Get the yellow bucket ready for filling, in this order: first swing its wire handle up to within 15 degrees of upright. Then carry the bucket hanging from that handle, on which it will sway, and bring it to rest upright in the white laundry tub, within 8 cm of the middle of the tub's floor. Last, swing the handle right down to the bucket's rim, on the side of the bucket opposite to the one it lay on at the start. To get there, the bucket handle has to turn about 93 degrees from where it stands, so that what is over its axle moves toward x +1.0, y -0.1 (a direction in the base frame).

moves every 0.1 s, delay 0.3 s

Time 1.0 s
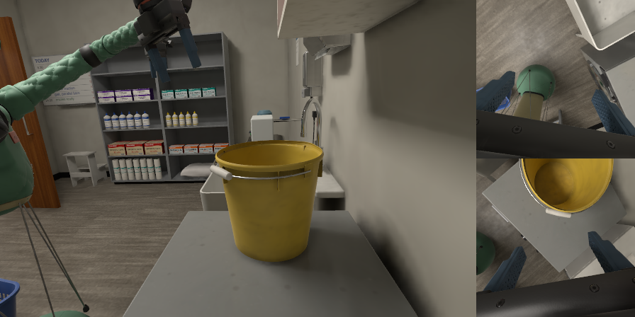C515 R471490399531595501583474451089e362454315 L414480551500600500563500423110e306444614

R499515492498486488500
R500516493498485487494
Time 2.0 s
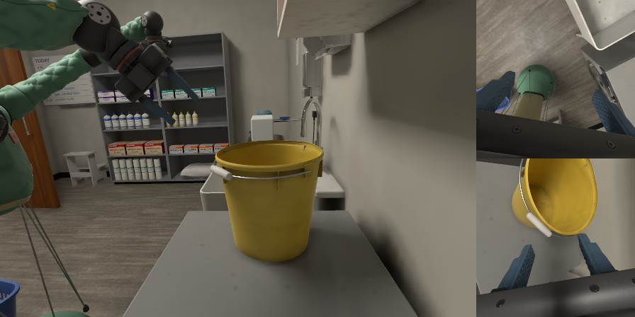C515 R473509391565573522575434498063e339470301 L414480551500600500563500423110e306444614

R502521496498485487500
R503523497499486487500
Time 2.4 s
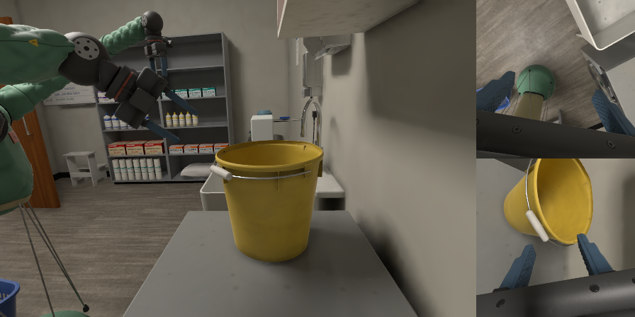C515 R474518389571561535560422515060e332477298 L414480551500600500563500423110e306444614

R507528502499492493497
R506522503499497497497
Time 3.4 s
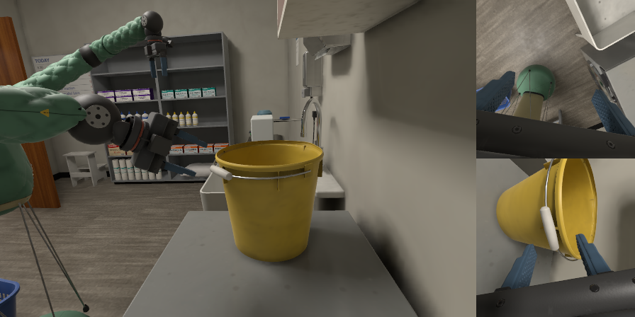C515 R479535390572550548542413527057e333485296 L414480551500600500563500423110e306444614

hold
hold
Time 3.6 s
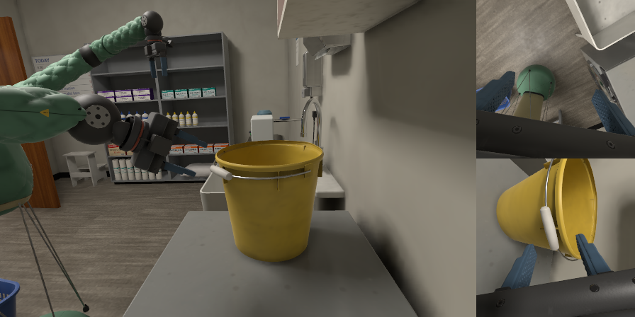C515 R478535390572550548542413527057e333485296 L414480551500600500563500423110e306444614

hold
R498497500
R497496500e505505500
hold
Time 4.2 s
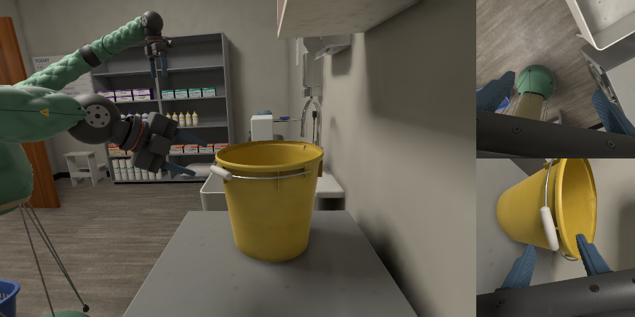C515 R478535390572550548542414527057e333485296 L414480551500600500563500423110e306444614

hold
R505502504
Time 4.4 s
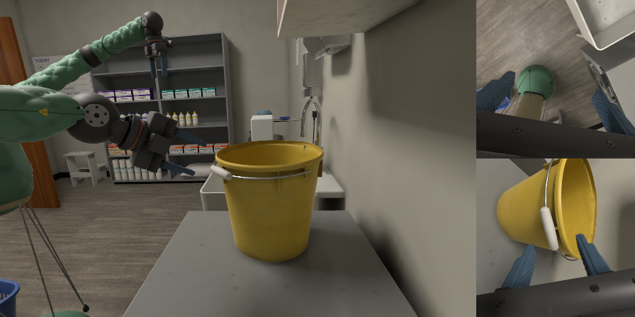C515 R478534390572550548542413527057e333486296 L414480551500600500563500423110e306445614

R512506509
R520511514500501500500
R524514516500502500500e540515507
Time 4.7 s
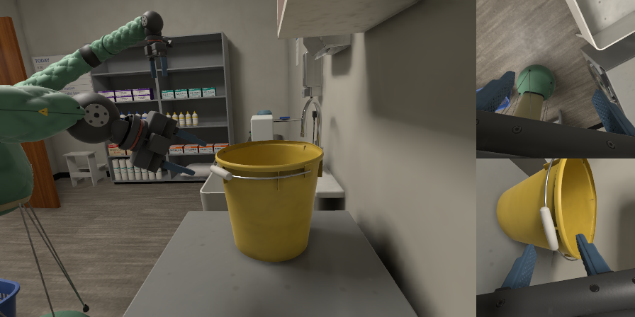C515 R478534390572550548542413527057e333486296 L414480551500600500563500423110e306444614

R524514516
R519511513500501499500
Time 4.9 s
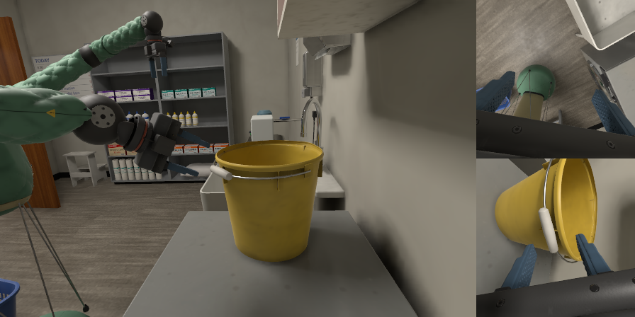C515 R481536391572550548542413527057e337486296 L414480551500600500563500423110e306445614

R514508510
R509503508
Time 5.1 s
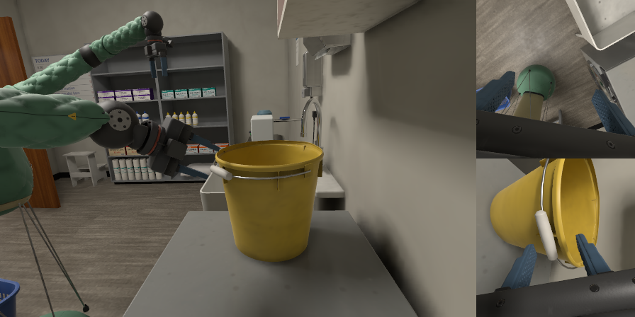C515 R486539395573550547543414527057e344489297 L414480551500600500563500423110e306444614

R503495504
R499487501
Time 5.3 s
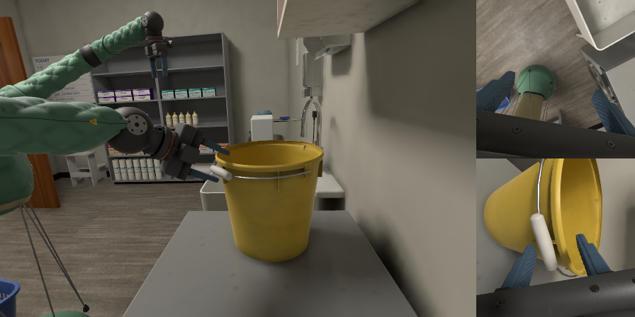C515 R491542397573550547543414526057e349491298 L415480550500600500563500423110e306444614

R498481500
R499479500e505500502
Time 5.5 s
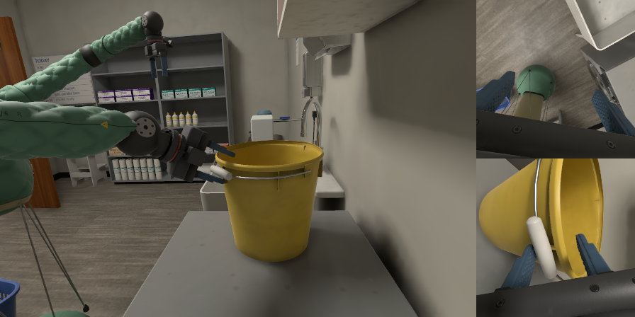C515 R494544399573550546542413526057e353493299 L414480551500600500563500423110e306444614

R500477501e506502502
R501476501e508502503
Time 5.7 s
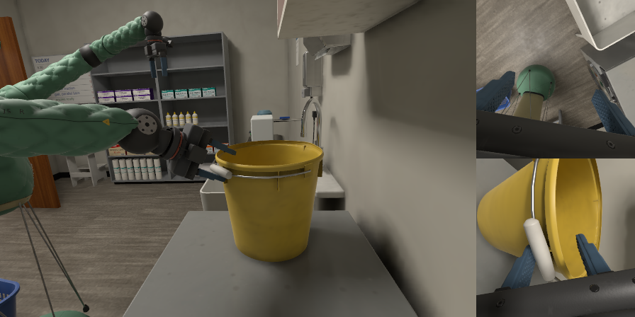C515 R494542399573550546542413526057e353492299 L414480551500600500563500423110e306444614

R503473503e508501502
R504471504500500500500
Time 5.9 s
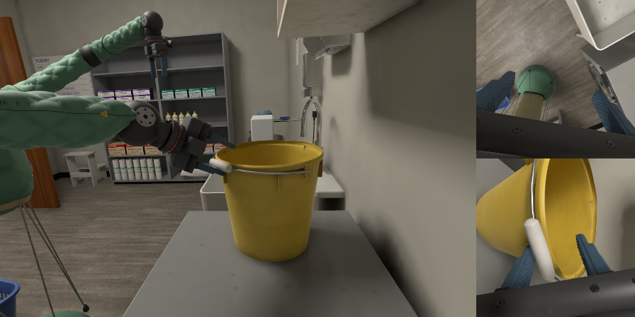C515 R494538399573550546542413526057e352491299 L414480551500600500563500423110e306444614

R508469507499500501500
R512470510498500503497
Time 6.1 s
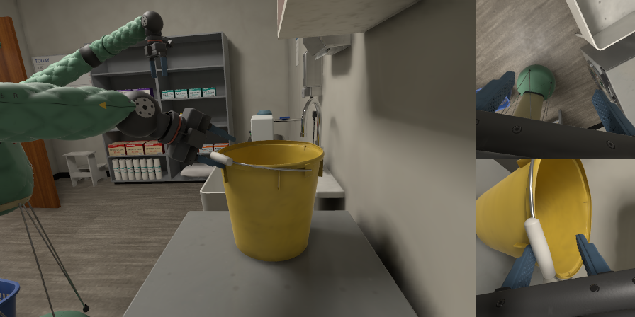C515 R494533400573550546542413527057e352491299 L414480551500600500563500423110e306444614

R517472513497500505500
R520476514495500507490
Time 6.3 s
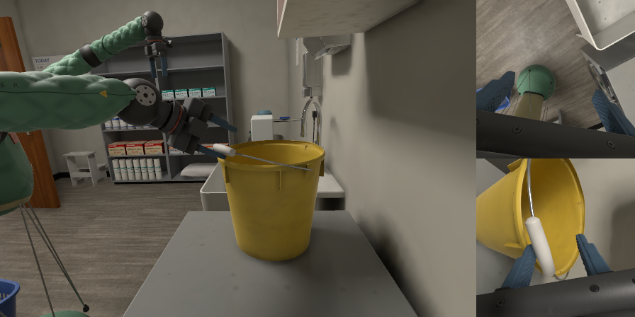C515 R496527400573550546543413527057e353491300 L414480551500600500563500423110e306444614

R522479516495500508500
R524481517495500508491
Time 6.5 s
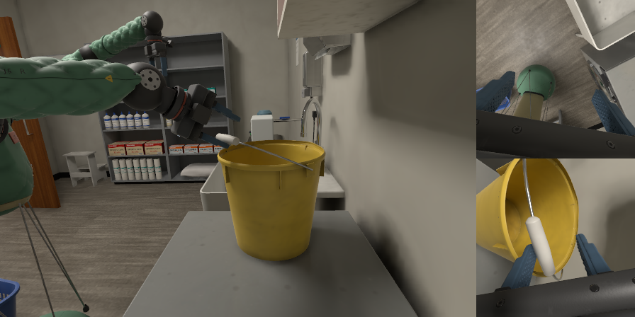C515 R497523401573551546543414527057e357491301 L414480551500600500563500423110e306444614

R525485517495500508500
R525488518494500508497
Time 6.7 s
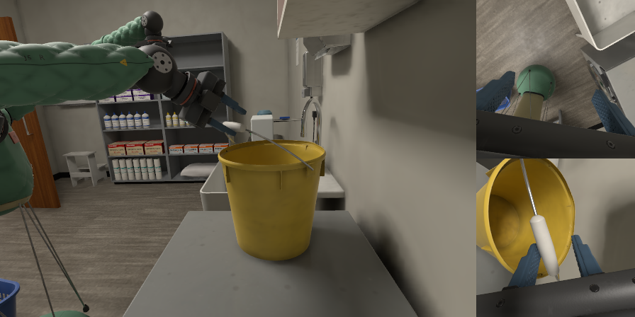C515 R503517405569557544549418531044e364493303 L414480551500600500563500423110e306444614

R526492519494500508500
R525495518495501507500
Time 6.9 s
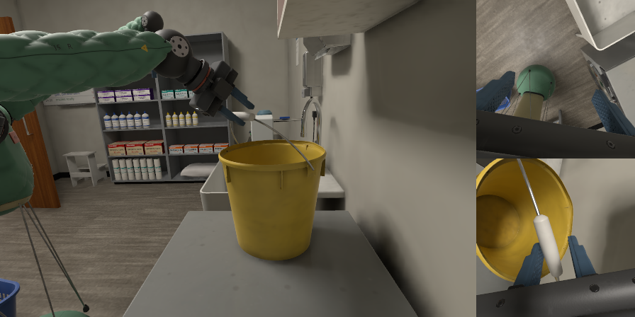C515 R508513408565563542554422533035e373495307 L415480551500600500563500423110e306444614

R519498514496501506500
R513498509497500504500
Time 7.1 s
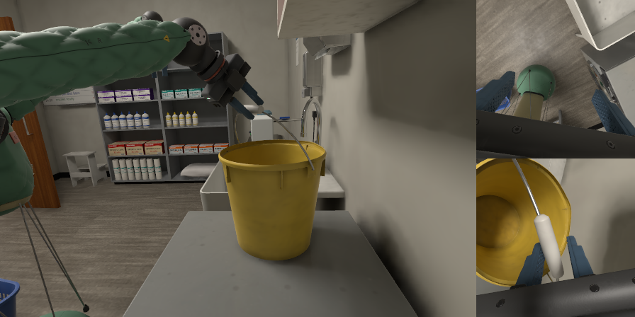C515 R514511412561569539558427537032e383498312 L414480551500600500563500423110e306444614

R505497504
hold
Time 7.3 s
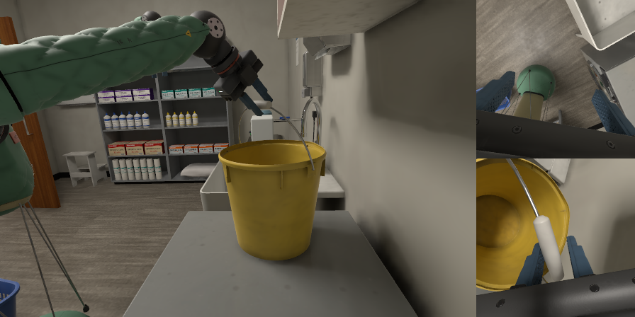C515 R519510415557573537562432539032e392503318 L415480551500600500563500423110e306444614

hold
R498498500500501500468
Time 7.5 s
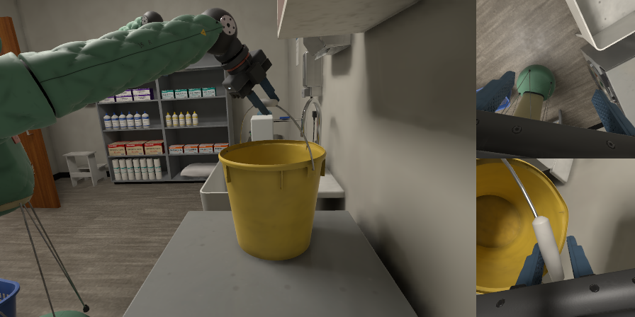C515 R523511417554576535565435540032e398506322 L415480551500600500563500423110e306444614

R499499501
hold
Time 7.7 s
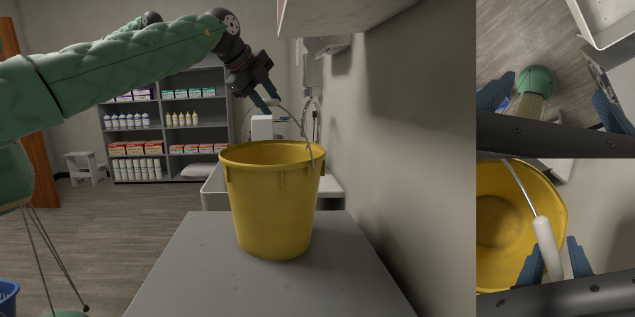C515 R523511418554577535565436541032e399506323 L414480551500600500563500423110e305444614

hold
hold
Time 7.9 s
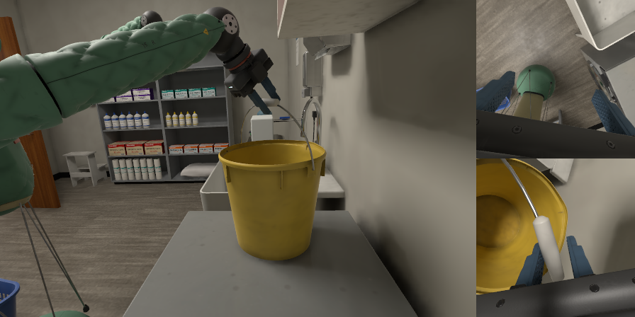C515 R523510418554577535565436540032e399506323 L414480551500600500563500423110e305444614

hold
R499494500
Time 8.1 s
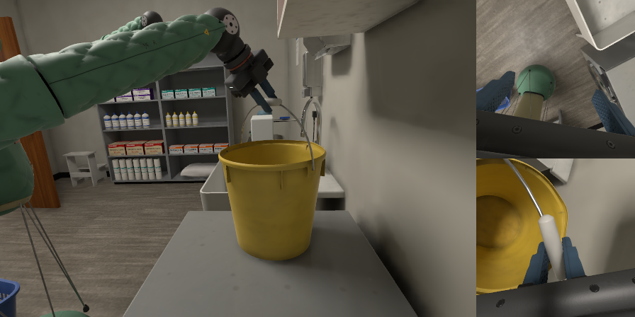C515 R523511418554577534565436540020e399506323 L414480551500600500563500423110e305444614

R499489500
R498482500
R497479500500500499500
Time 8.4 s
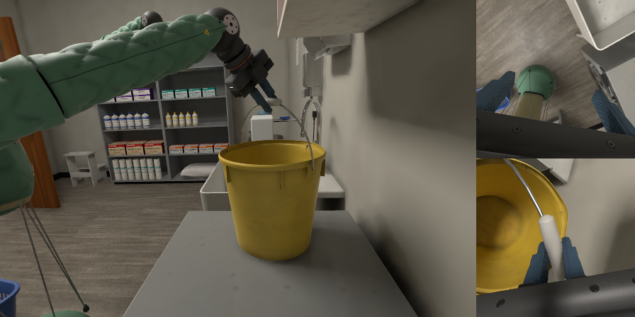C515 R523511418554577534565436540019e399506323 L414480551500600500563500423110e305444614

R497482500
R497490500
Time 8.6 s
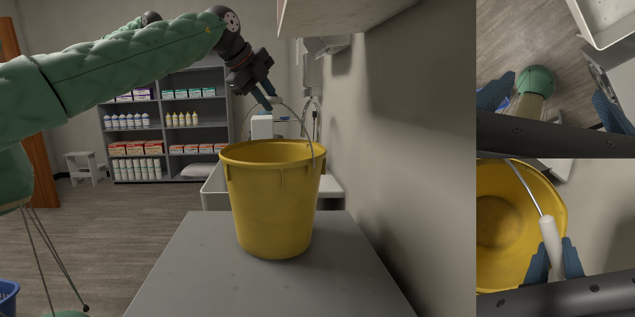C515 R524509418554577534566436540019e400507324 L415480550500600500563500423110e305444614

hold
hold
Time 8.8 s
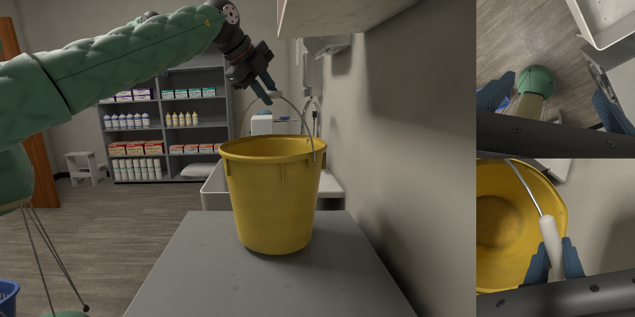C515 R524505418554577534565436541019e401507325 L415480551500600500563500423110e305444614

R497494504
R495490510
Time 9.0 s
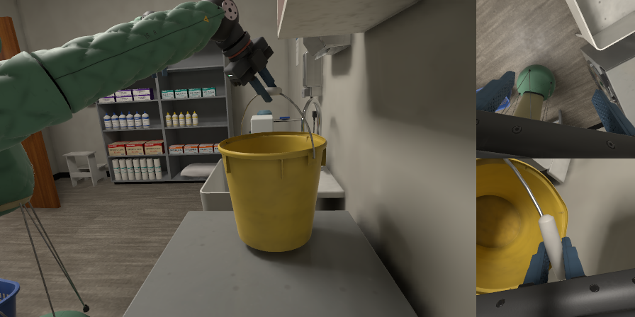C515 R523504418554577534565436540019e401507325 L414480551500600500563500423110e305444614

R492486519
R491484526500501500500
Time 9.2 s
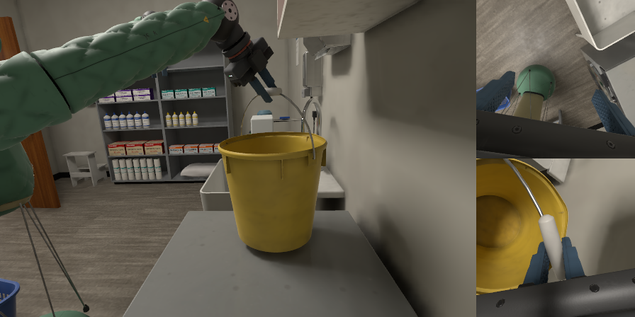C515 R524504418554577534565436541019e401507325 L414480551500600500563500423110e305444614

R489483535500503500500
R486482543501504499500e530512530
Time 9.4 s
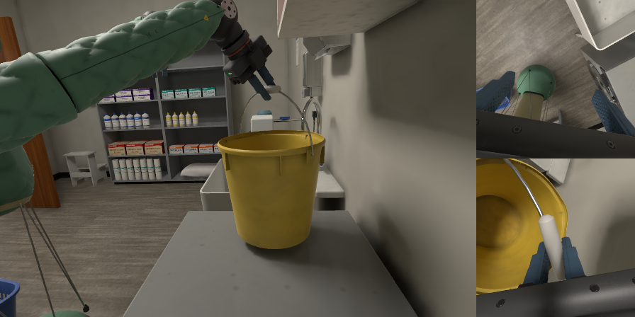C515 R523503420554577534565436541019e402508326 L414480550500600500563500423110e305444614

R485485548501506499500e531511534
R484487551501508500500e533511539
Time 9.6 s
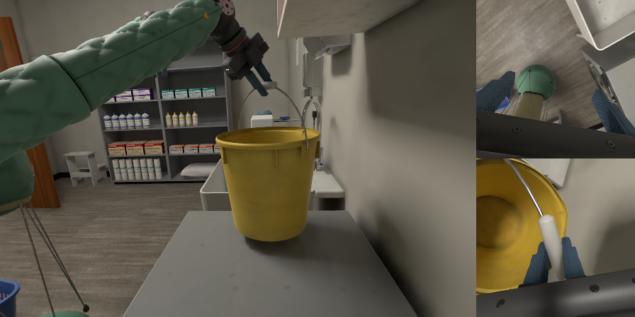C515 R521500426555577533566436540019e406509329 L414480551500600500563500423110e305444614

R483490552500510500500e534511544
R484491552500511500500e533509546
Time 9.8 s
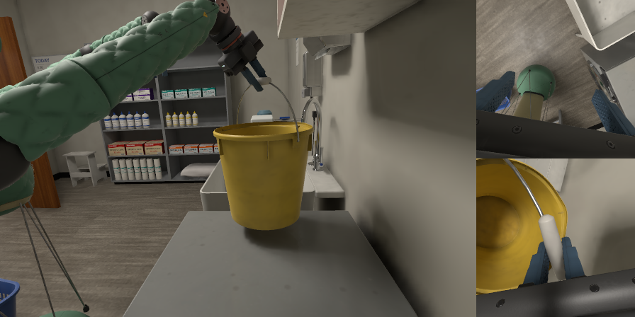C515 R519497436556577531567436537019e411512334 L415480551500600500563500423110e305444614

R484494553500512499500e532509549
R484495551500513500500
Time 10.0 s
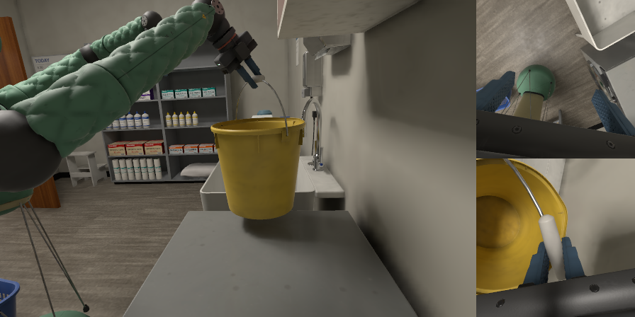C515 R516495447558577528570436532019e417514341 L414480551500600500563500423110e305444614

R486497552500514500500
R489497553501515500500
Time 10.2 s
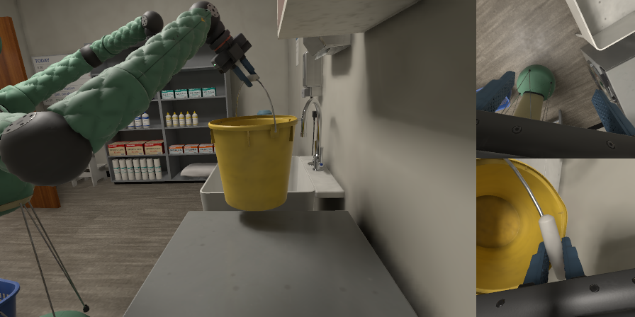C515 R514494458560577522572436526019e424515350 L414480551500600500563500423110e305444614

R492498554501515500500
R494497554500516500500
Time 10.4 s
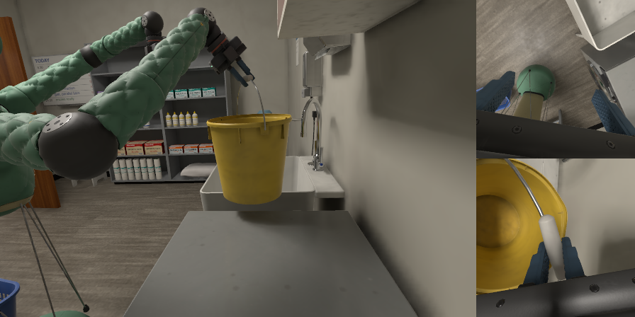C515 R511494466562577517574436521019e430517360 L414480551500600500563500423110e305444614

R497497553500516499500
R498497555500515499500
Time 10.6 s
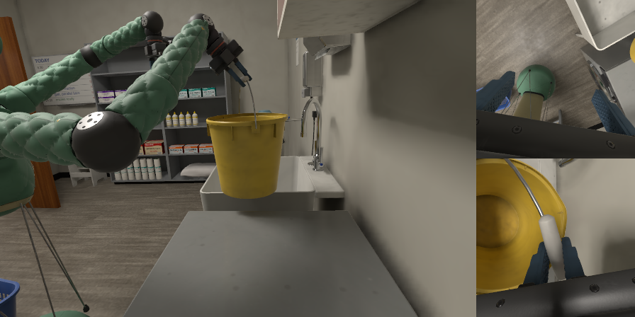C515 R510494480564577509576436510019e436517371 L414480551500600500563500423110e305444614

R499497553500515500500e512489563
R499497554501515500500e508473558 Le509502497
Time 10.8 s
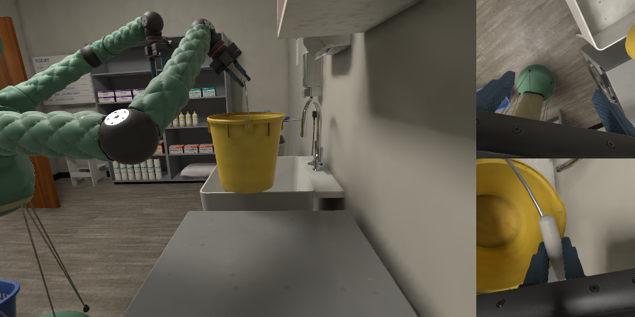C515 R509494491564577501577436501019e441517384 L414480551500600500563500423110e305444614

R501496553501514500500e505461554
R502496553500513500500e501459554
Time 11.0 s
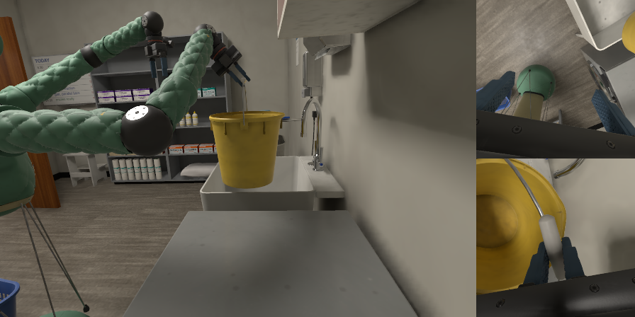C515 R510494502564577493576436493019e445517398 L414480551500600500563500423110e305444614

R502495552500511500500e498458556
R503498553500510499500e495466560
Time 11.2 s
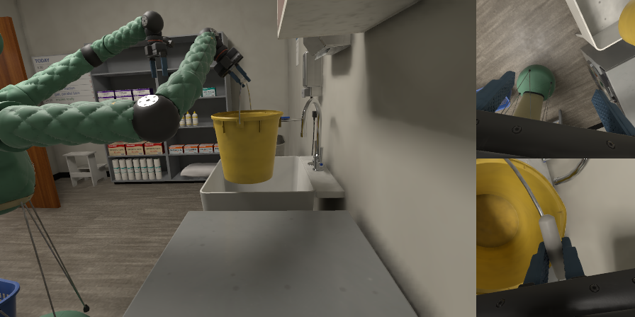C515 R510494514563577486575436483019e447511410 L414480551500600500563500423110e305443614

R504502552500509499500e494482565
R504511552500508500500e492496567
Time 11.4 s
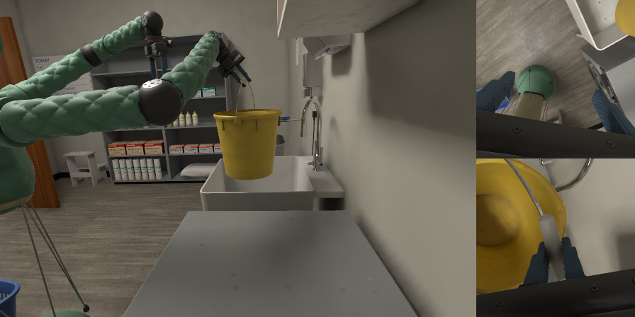C515 R511494525561577480573436476019e447502420 L414480551500600500563500423110e305443614

R504522546500506500500
R503531541500505500500
